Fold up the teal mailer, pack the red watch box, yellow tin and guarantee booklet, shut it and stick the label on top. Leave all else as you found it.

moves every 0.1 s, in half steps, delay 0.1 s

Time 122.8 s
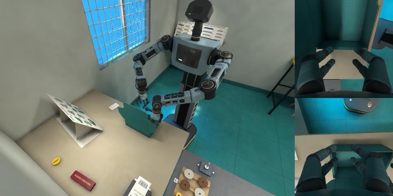C542 R488697449499600500584501445031t519476631i519524631m481524630r481476631e483634525 L515702404501600501552499585047t518531631i519468631m481469631r481531631e587621402

R515510564493502495500e487496569 L533442500499498499500
R524514597489502494500 L551414500500494497500e549452458
R527518619488504492500 L562396500502492496500e557442456
R531520629488504489500 L568386500502492496500
R530520632486504488500 L569384499502492496500
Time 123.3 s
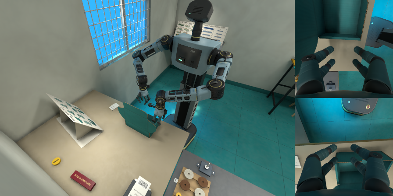C542 R491699463502600494583495444031t519476631i519524631m481524630r481476631e481633542 L522689404501600501550499587047t518531631i519468631m481469631r481531631e595613395

R530520632486504488500 L568384498500494494500
R529520630488504489500 L568384498502494493500
R528520617489504491500 L568384498502492493500
R525516599490502492500 L568386498502492493500e554448488
R517510563495502494500 L562396497
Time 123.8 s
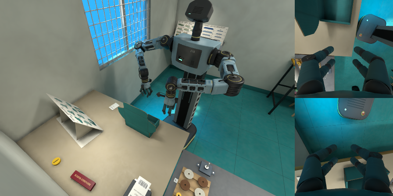C542 R498704491509598483580483443031t519476631i519524631m481524630r481476631e484621571 L536663403504600501545497589047t518531631i519468631m481469631r481531631e610602389

L552410498502494496500
R502500509 L534442499
hold
hold
hold
